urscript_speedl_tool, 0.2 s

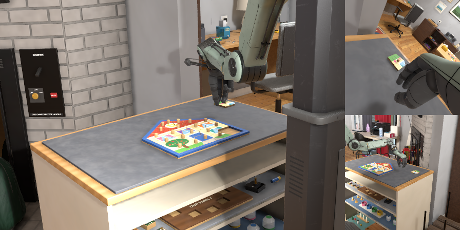R 165 539 1822, 0 100 0, 52 1 86, 19, tips 19 37 149, 31 75 151, 9 75 150, -13 48 80. Base. Camera 615, -1 31 95, 100 5 0

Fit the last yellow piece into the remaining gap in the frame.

speedl(in_tool([0.045, 0.149, 0.002, 0.00, 0.00, 0.49]), a=5)
rq_move(212)
set_thumb([0.000, 0.000, 0.000])
set_index([0.000, 0.000, 0.000])
set_middle([0.000, 0.000, 0.000])
set_ring([0.000, 0.000, 0.000])
set_base([0.000, 0.000, 0.00])
